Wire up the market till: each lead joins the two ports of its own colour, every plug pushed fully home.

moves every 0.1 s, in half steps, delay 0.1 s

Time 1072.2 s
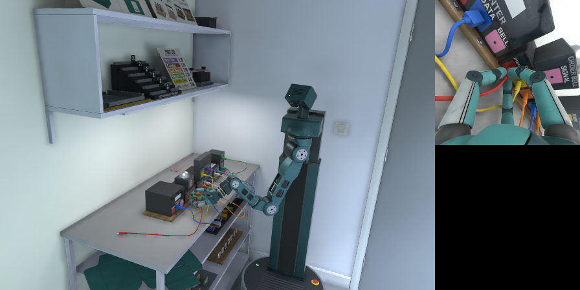C518 R471699633410533528511455588004t500489651i508504650m490506650e577711644

hold
hold
hold
R492502502t500526481i470483472m532481472
R498502498t500513492i484491488m518490488
R498502498t500495500i504502500m499501500
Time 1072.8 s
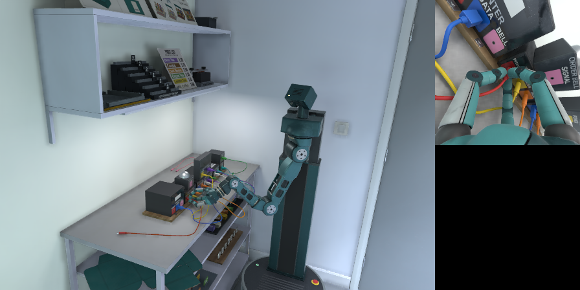C518 R471699633410533528511455588004t500489651i508504650m489506650e577710644

R500500498t500489501i512507502m491505502
R504500496t500488502i513507503m490506503
R510500494m490506503
R524500490t500498501i503502501
R538498485m495503501
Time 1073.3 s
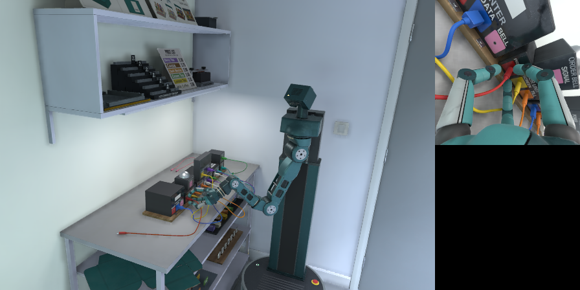C518 R471699633410533528511454588028t500477652i519511652m481511652e578711643

R556494479
R568484473
R568460473m499500500
R558442475m503498500
R534458487m504498499
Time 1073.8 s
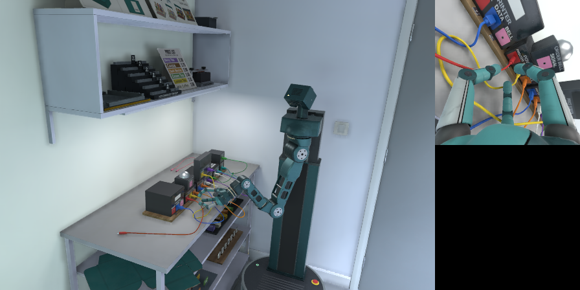C518 R487695626410533528511455588031t500477653i520511653m477513653e585713642

R510486496
hold
hold
R500460488
R500428480
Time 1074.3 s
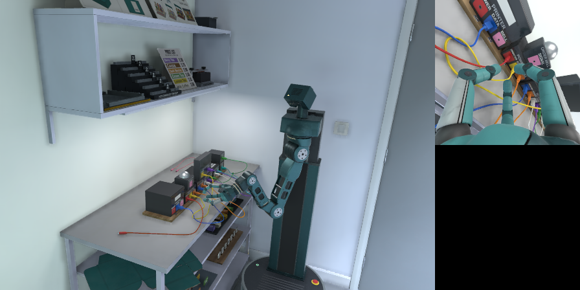C518 R491689625410533528511455588029t500477653i520511653m480511652e584713640

R500448484
R500482494
hold
hold
hold
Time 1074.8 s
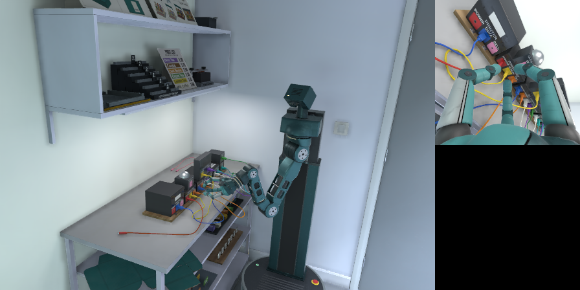C518 R491679622410533528511455588029t500477653i520511653m480511652e576709635

B506500500
B517500500
B529500500
B539500500
B548500500
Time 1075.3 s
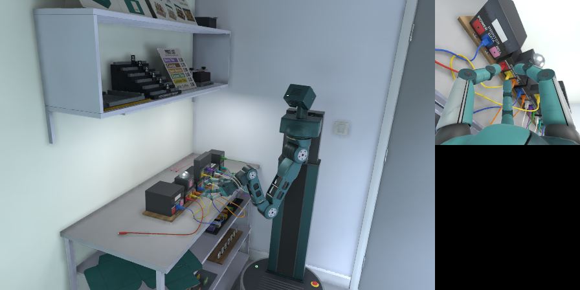C518 R489679616410533528511455589029t500477653i520511653m480511652e573709629

B555500500
B561500500
B564500500
B564500500
B563500501
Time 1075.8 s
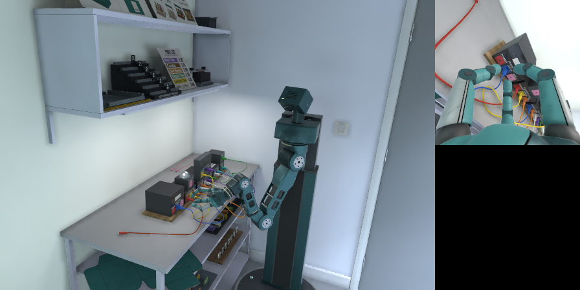C518 R477679587410533528511455588029t500477653i520511653m480511652e561709600

B560500501
B554500500
B546500500
B537500500
B526500500
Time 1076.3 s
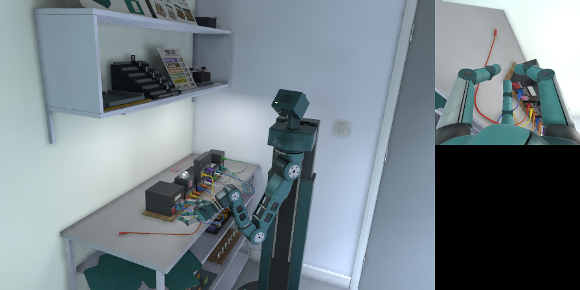C518 R464679557410533528511454588029t500477653i520511653m480511652e549709572

R502498506498500500500 B515500500
hold
R502498504
hold
hold
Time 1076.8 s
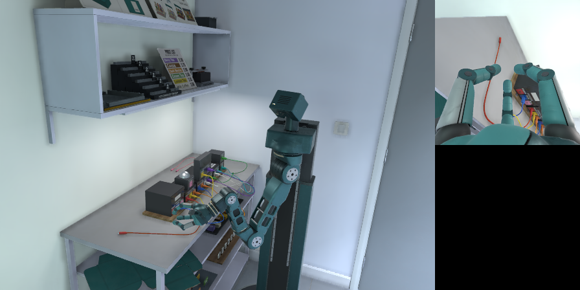C518 R462679551410534528511455589029t500477653i520511653m480511652e546709565

hold
hold
hold
hold
R464512513500492494500t500504500i497498500m503498500
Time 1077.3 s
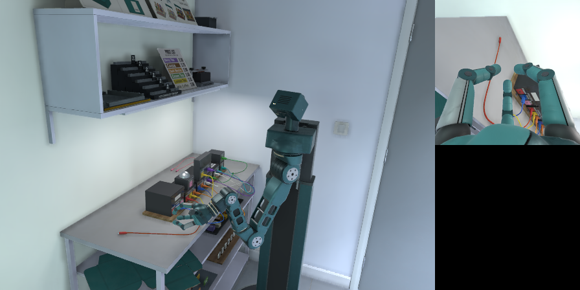C518 R462679551410534528510455589029t500477653i520511653m480511652e546709565

R426524525500484488500t500509496i489494495m510494495
R409526533500482484500t500502500i498499500m501499500
R411526533500480484500t500506498i493496497m507496497
R413526533500480486500t500514493i483490490m517490490
R415526531500480486500t500501500i498499500m501499500
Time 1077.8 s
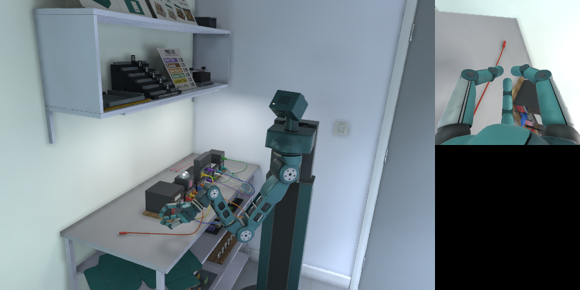C518 R444685557411543516494454589016t500483651i514508651m486508651e534704571

R415524531500480486500t500493503i508505504m493504504
R413526533498480486500
R413526535498478484500
R415526533500478484500
R424524529500482486500m499501501
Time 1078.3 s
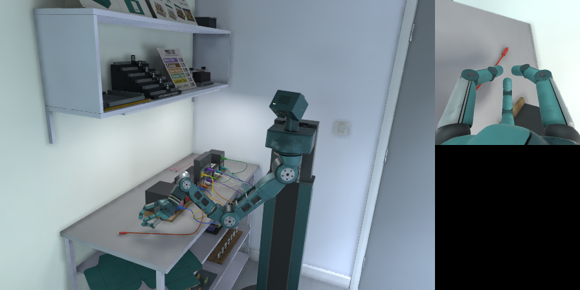C518 R420693565417555499471457586019t500482652i516509652m485509652e517691581

R432522525498484488500
R446516521500488492500
R474508512500494496500
hold
hold
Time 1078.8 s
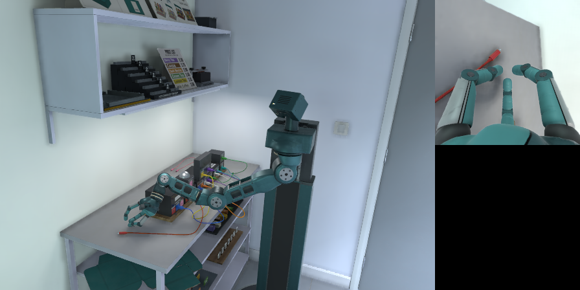C518 R404698572423563489456461581021t500481652i516509652m484509653e504672587

hold
R500500498
hold
R494504488
R490510476500498498500
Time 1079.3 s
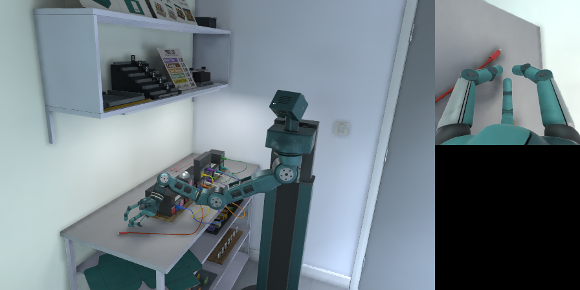C518 R404698571423563489456461581021t500481652i516509652m484509653e504672586

R486514470
R484514472502500498500
R486518474
R490522478
R494520488
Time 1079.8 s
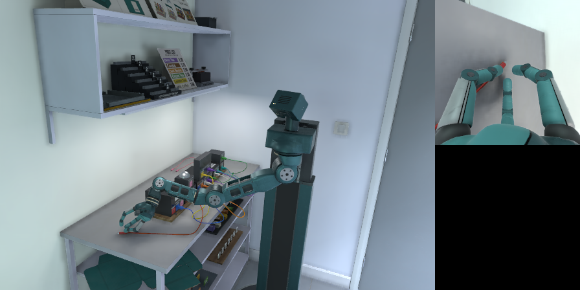C518 R401702564424564489455461581021t500481652i516509652m484509653e502668583

R498514496
R500508500
hold
Rt500499501
hold
Rt500498501
hold
Rt500500501i499500501m502499500
Rt500504501i496498501m505497500
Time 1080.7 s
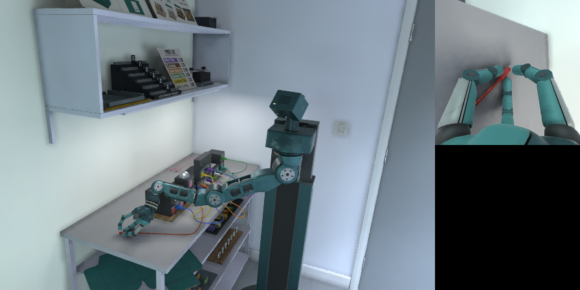C518 R400705562424564488455461581020t500482652i516509652m484509653e502667582

R502506500i496498500
Rt500502500m502499499
Rt500503498i495497497m505497497
Rt500506497i491495495m509495495
Rt500506497i491495495m510494495
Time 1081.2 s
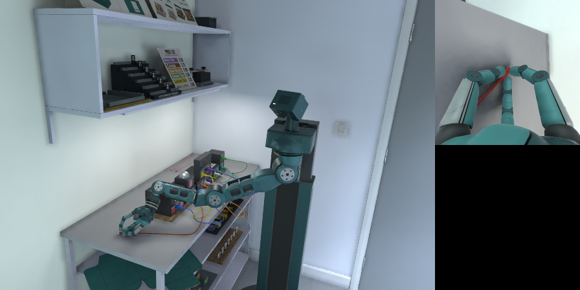C518 R400705562424564489455461581010t500487652i511506651m488507652e502668582

hold
Rt500506497
hold
R502504502
hold
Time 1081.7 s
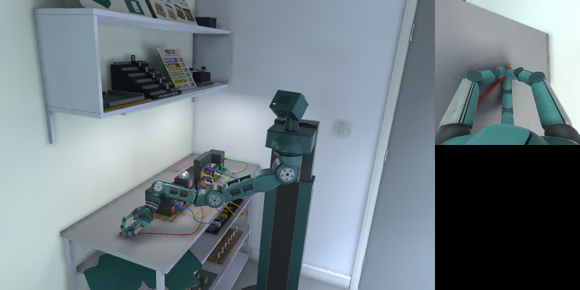C518 R400706562424564489455461581003t500488651i504502648m489507652e502668582

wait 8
R500502500
R500498500
R500492500
R500480500t500504498i501501501m507496496
R500470500t500502499i504502502m504497498
R500458500t500501500i505503503m503498499
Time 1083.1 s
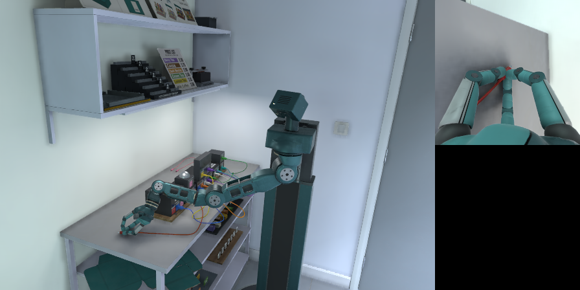C518 R400703563424564489455461581004t500487652i505503648m489507652e502667582

R500450500t500502499
R500462498i502501501
R500484498t500503499
hold
hold
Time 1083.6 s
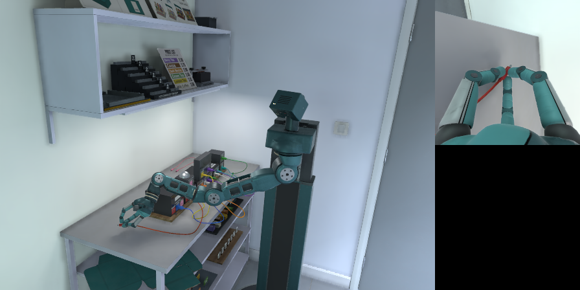C518 R400695562424564489455461581008t500487652i509505650m488507653e501665582

R528502508500510500500
R558502517500520498500t500503499i499499500m505497498
R574504521500524498500t500504498i498499499m506496497
R582502523500526500500t500505497i497498498m507495496
R590504525500530500500t500506497i496498498m508495495
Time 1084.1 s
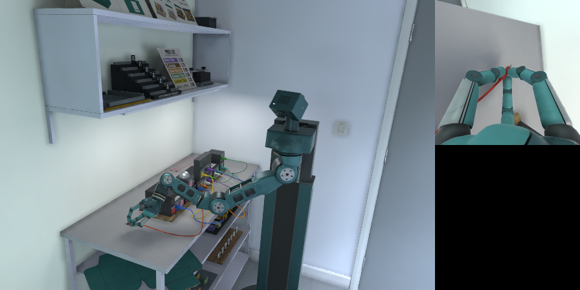C518 R410695566424565498465462585007t500487652i508505650m489507653e508679581

R592504525500530500500t500507497i496498498m509494495
R592504525500530500500t500508497i496498498m510494495
R592502525500530500500m510494494
R590502529500530500500
R587502533500530500500
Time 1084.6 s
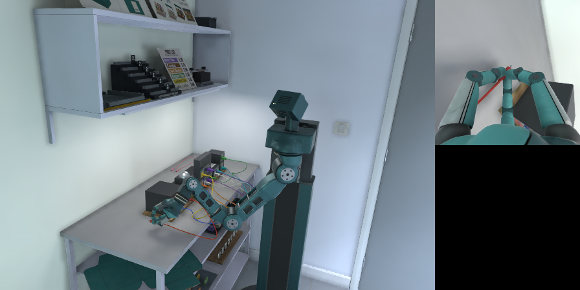C518 R435696573426565518489462592003t500488652i504502648m489506652e524697580

R579504545500530500500
R561504563502530500500m509494495
R537508567502524500500
R507520544500512500500
R488528520t500505497i502501501m505496497
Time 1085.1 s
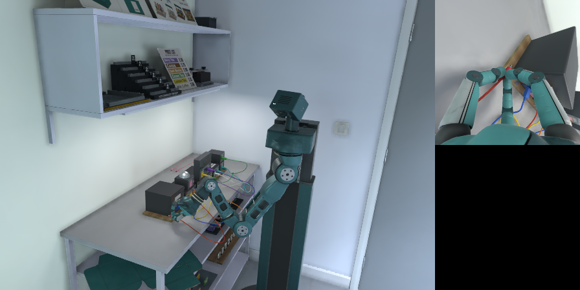C518 R454697587432564537513462591002t500488652i504502648m489506652e536705581

R488524506t500502499i505503503m502498499
R496518500i503501501m502499499
R502512498t500501500i499499499m501499500
R502512498t500499500m500500499
R500514500500500498500i499499499m499500500
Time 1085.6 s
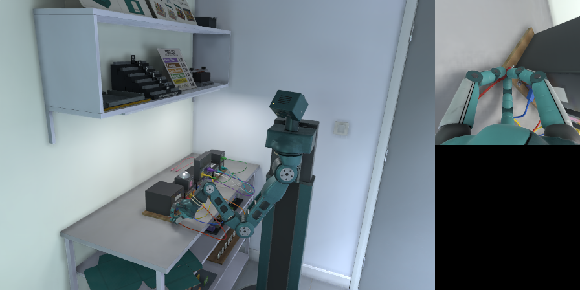C518 R453702590433564538515462591006t500487652i507504649m488507652e539707582

R500516500500502498500t500498500i500500499m499501499
R500516498502502502500t500497500i501500499m498501500
R502512498504500504500t500503499i502501502m503498499
R502510498504500506500t500507498i496498500m508496497
R502508498506500508500t500507498i495497499
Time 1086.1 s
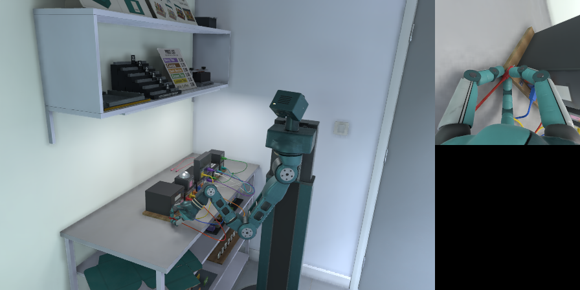C518 R453704590431561540517460590011t500486652i512507651m487507652e543709581

R502508498508500512500i493496497m507496497
R502508498510500516500t500506497i492495496m507496496
R504506498512500518500i491495495m508495496
R504506498512500518500t500507497i490494495m509495495
R502506498510500518500m510495495
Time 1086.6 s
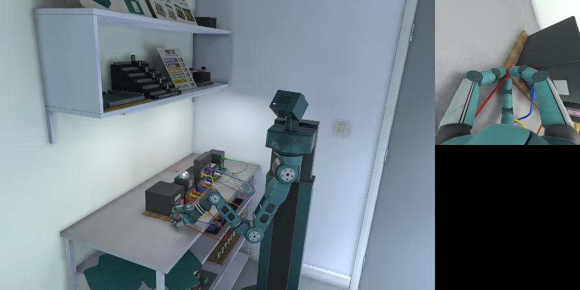C518 R453704590424548544523456587009t500488652i511506651m489507652e551712580

R502504498508500514500
R502502498
R502498498
R502494498t500505497i495497497m506497496
R506488496
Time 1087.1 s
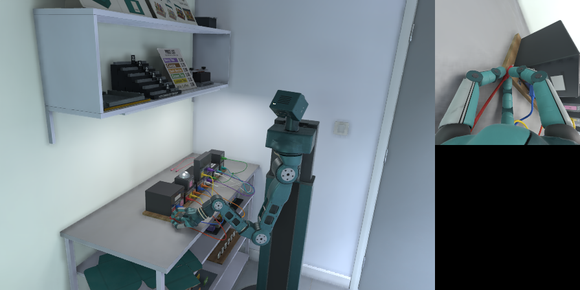C518 R454704589420538546527454584008t500487652i510506651m489506652e557714579

R518480490
R528476482
R536476479
R534480481
R518490490
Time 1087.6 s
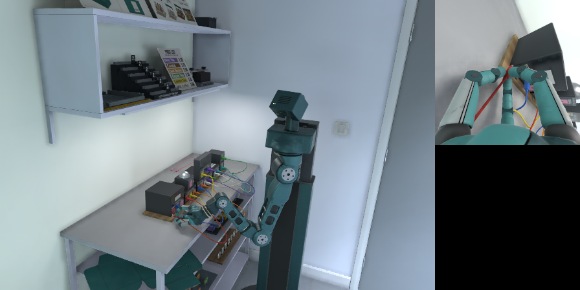C518 R459699586420538546527454584008t500487652i510506651m489507651e558714578

hold
R500500500
hold
hold
R507482464500492500500t500509495i491495494m511493494
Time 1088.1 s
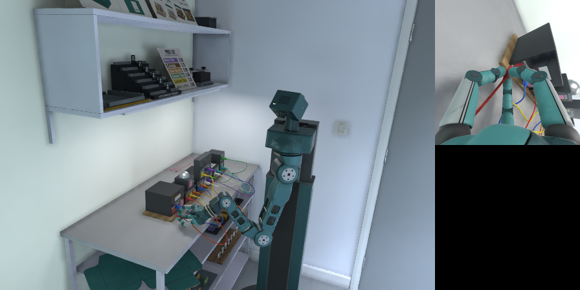C518 R462698585420538546527454584008t500487652i510506651m489507651e559715578

R513466430498484500500t500515492i484491489m518489489
R515460416496480498500i483490489m518488488
R515464422496480498500m518488488
R509478452t500516491i483490488m519488487
R502494484498496500500t500515492i485491490m518488489
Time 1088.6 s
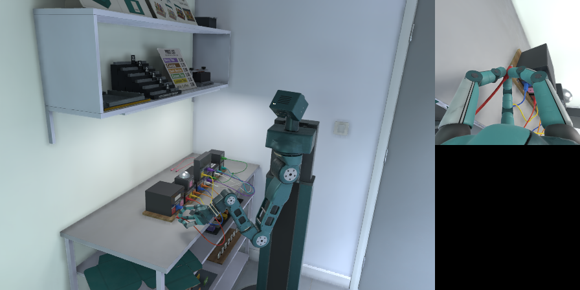C518 R465690568415539534515455588006t500488651i509505650m489506651e554713574

Rm518488489
Rm518488488
Rm518488488
Rm518488488
Rm518488488
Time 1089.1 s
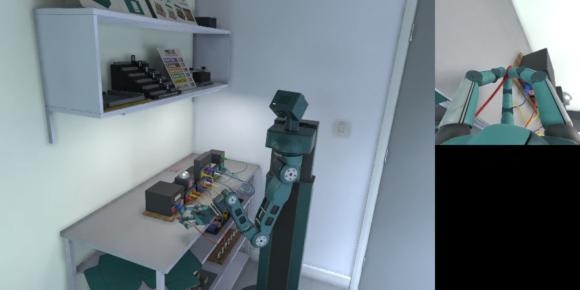C518 R465689566414539532513456589006t500488651i509505650m489506651e554713573

Rm518488488 B495500500
Rm517488488 B484500500
Rm517487488 B470500500
Rm517487488 B457500500
R504496508m517487488 B447500500
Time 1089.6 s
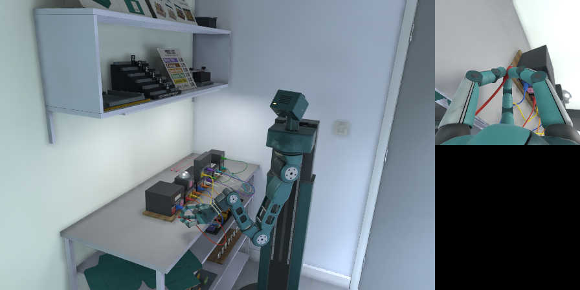C518 R467690571414539533513456589006t500488651i509505650m489506651e556713579

Rt499515492m517487488 B442500500
Rt499515492m517487488 B441500500
Rt499515492m517487488 B444500500
Rt499515492m517487488 B451500499
Rt499515492m517487488 B461500499
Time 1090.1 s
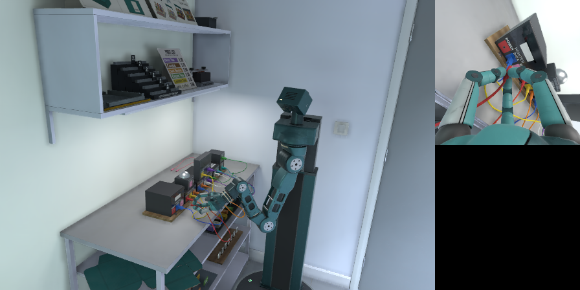C518 R480689601414539532513456589006t500488651i509505650m489506651e568713607

Rt499515492m517487488 B473500500
Rt499515492m517486488 B486500500
Rt499515492m517486488
Rt499515492m517486488
Rt499515492m517486487
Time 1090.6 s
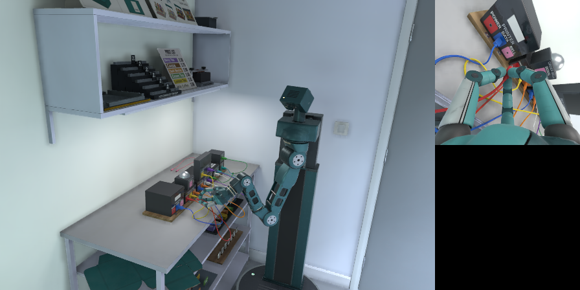C518 R485689613414539532514456589006t500488651i509505650m489506651e573713619

Rt499515492m517486487
Rt499515492m517486487
Rt499515492m517486488
Rt499515492m517486488
Rt499515492m516486488
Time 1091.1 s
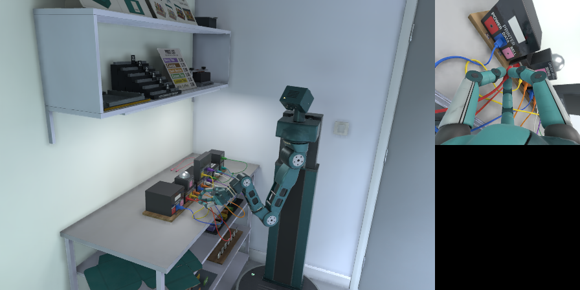C518 R485689612414539533514456589006t500488651i509505650m489506651e573713619

Rt499515492m516486488
Rt499515492m516486488
R484492484502496492500t499515492m517485488
R463482461504492478500t499515492m517485488
R449482447504492476500t499515491m517485487
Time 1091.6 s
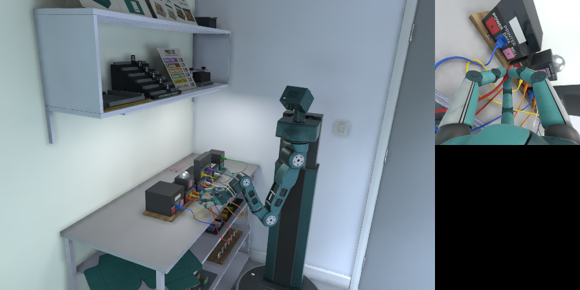C518 R484689611415541532512455589006t500488651i509505650m489506651e570712618

R445490443504492480500t499517491i483491489m519484486
R443508449500496494500t499516491i485491490m517485486
R439530455496498510500t499518490i482490488m520483484
R446552477494500520500t499520488i480488485m523482481
R458568503494502524500t499521487i478487484m524481480
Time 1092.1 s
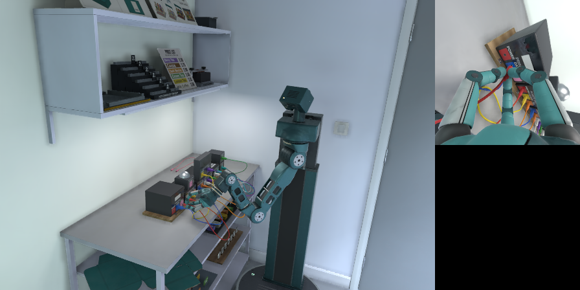C518 R466691596417548528504454589006t500488651i509505650m490506651e558705611

R476552514496502518500t499521487m524481480
R492524508t499521487m524481480
Rt499521487i479488484m523481480
Rt499515492i487492491m516485487
Rt499515492m517485487
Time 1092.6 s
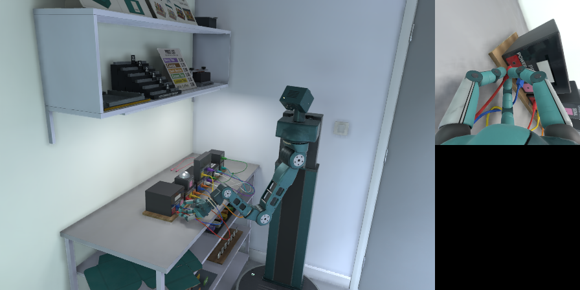C518 R462699597413541528509456590005t500488651i508505650m490506651e563708614

R496500504504500510500t499515492m517485487
R492502504508502520500t499515491m517484487
R492502502508502518500t499515491m517484487
R494500502t499515491m517484487
R496502502t499515492m517484487
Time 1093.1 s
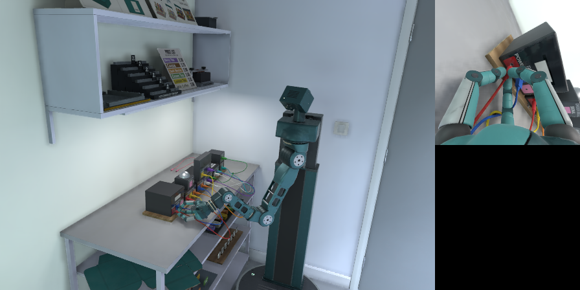C518 R460699598410530531514454588006t500488651i508505650m489506651e567710615

R494504502t499515492m517484487
R494502500t499515492m517484487
R496498498t499516492i487493492m517484487
R496494500t499516492m517484487
R498492504t499516491i486492491m517484486
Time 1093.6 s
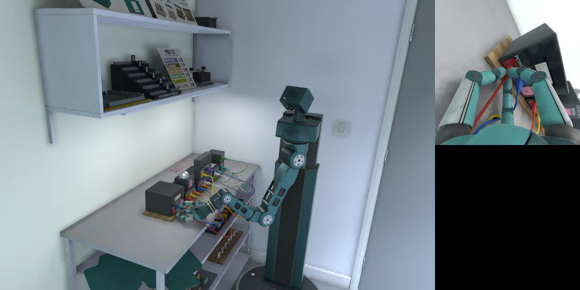C518 R459700598410530531515454587006t500488652i508505650m489506651e566710615

R498494508t499518489i484491489m520482484
R496500508t499521487i481489486m523481481
R496504506t499522486i480488485m524480479
R494506502t499522486m524480479
R492502502t499521486m524480479
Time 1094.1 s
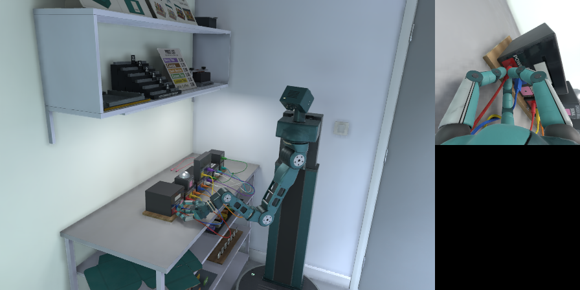C518 R459699599409530531514454587005t500489651i508505650m490506651e566710615

R494498502t499521487m524480479
R496496502t499521487m523480480
Rt499521487m523480480
Rt499521487m523480480
Rt498521487m523480480
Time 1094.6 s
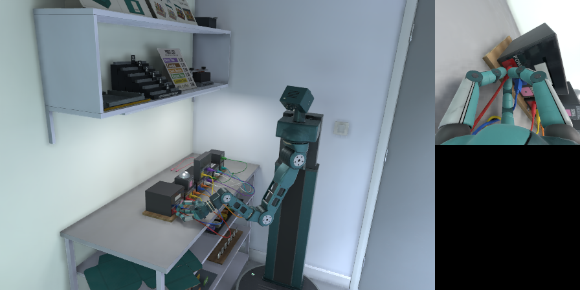C518 R458700599410530531515454587005t500489651i508505650m490506651e566710615

Rt498522486m525479478
R494498502t498523485i479488484m526479477
R490498504t498523485m526478476
Rt498523485m526479477
R492498504t498522486m525479478
Rt498522485m525479478
Rt498523485m525479478
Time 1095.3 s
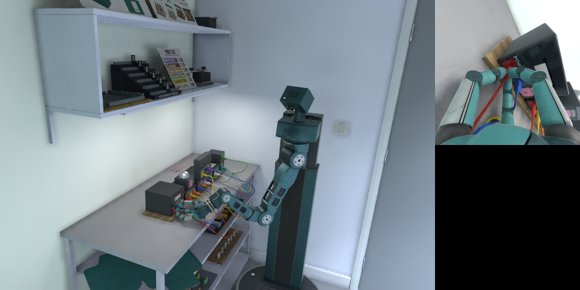C518 R458699599410530531514454587005t500489651i508505650m490506651e565709615

Rt498523485m525479478
R490498504t498522486m525479478
R486500506t498522486i479488485m525479478
R486500506t498522486m524479478
Rt498523486m524479479
Rt498523485m524479478
Rt498522486m524479478
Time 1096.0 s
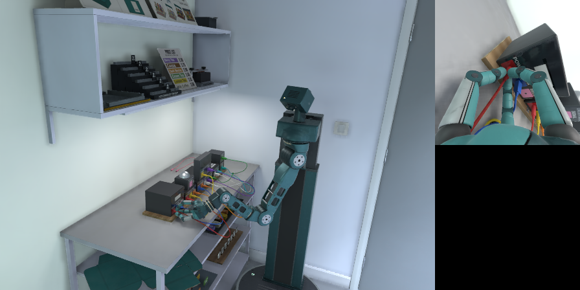C518 R457700599410530531515454587005t500489651i508505650m490506651e565709615

Rt498522486m524479478
R490500504t498523485i480489485m524479478
R490500506t498523485m524479478
R490500506t498522486m524479479
Rt498522486m524479479
Rt498522486m524479479
Rt498523486i480489486m524478479
Rt498521487i482490487m524483481
R494500502t499510495i491495495m511490493
R498500502t500499500i500500501m501500500
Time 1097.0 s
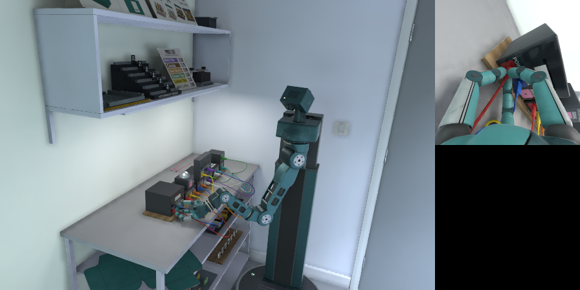C518 R457700600410530531515454587005t500489651i508505650m490506651e565709615

R500500500t500499500i501500500m499500500
R500500500t500499500i501501500m499501500
R504500500t500499499i502501499m499501499
R508500498t500497499i503502499m497502499
R520500492t500493500i507504501m494503501
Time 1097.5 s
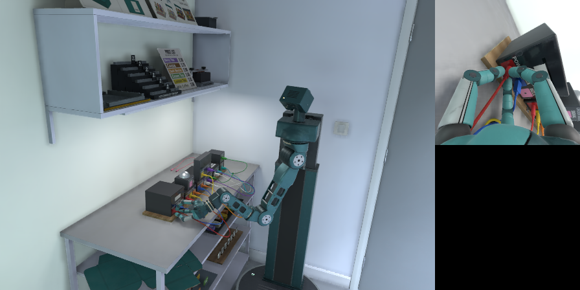C518 R458699599410529531515454587012t500485651i511506650m487508651e566709615

R534498487t500493501i507504502
R550494481i506503502
R564486473m498501501
R568468471i502501501
R564444473
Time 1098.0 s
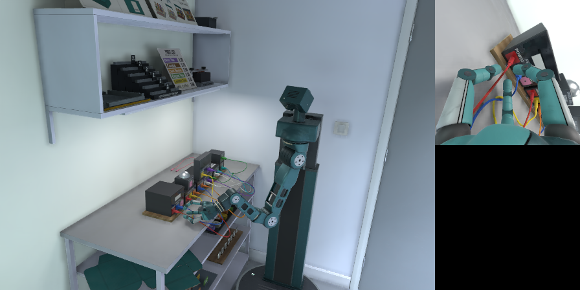C518 R470697594409529531514454587026t500478652i518510652m482511652e572712614

R542452483
R516478494
hold
hold
hold
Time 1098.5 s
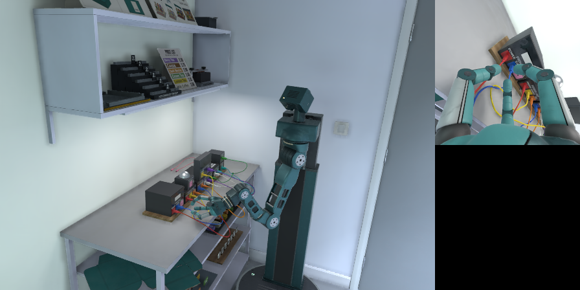C518 R478690591410529531515454587026t500478652i518511652m481511652e573712612

hold
R500460498
R500424500
R502424504
R504438510
R504442510
